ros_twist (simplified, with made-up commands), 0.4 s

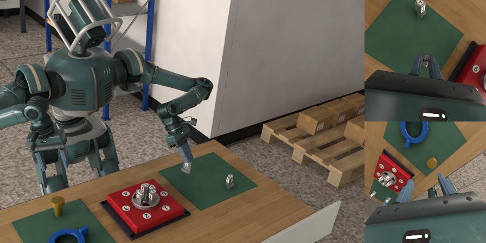R 412 -284 211, 11 19 -98, -56 -80 -22, 62. L 452 246 88, 51 22 -83, 40 -92 0, 19. Base. Camera 1562 -747 1071, -67 57 -48, 60 79 10

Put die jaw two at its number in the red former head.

right_twist: {linear: {x: 0.000, y: 0.000, z: 0.000}, angular: {x: 0.00, y: 0.00, z: 0.00}}
right_gripper: {position: 0.062}
left_twist: {linear: {x: 0.050, y: -0.136, z: 0.150}, angular: {x: -0.04, y: 0.04, z: 0.44}}
left_gripper: {position: 0.000}
cmd_vel: {linear: {x: 0.000, y: 0.000}, angular: {z: 0.000}}
